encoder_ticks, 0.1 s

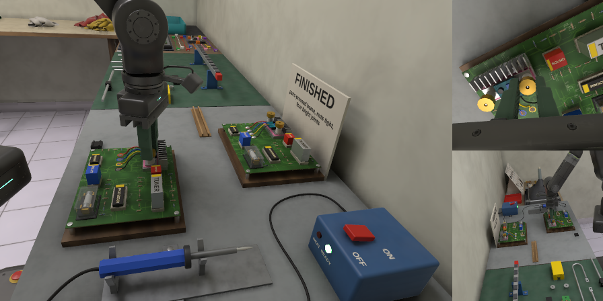R joints -29 35 107 0 38 -150, 431 128 72, 0 0 -100, -2 -100 0, 19. Torso joints 428. Base. Camera 613 -329 361, -7 86 -51, 99 12 7
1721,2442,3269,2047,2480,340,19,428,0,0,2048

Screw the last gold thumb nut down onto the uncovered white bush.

1721,2444,3268,2047,2481,409,0,427,0,0,2048
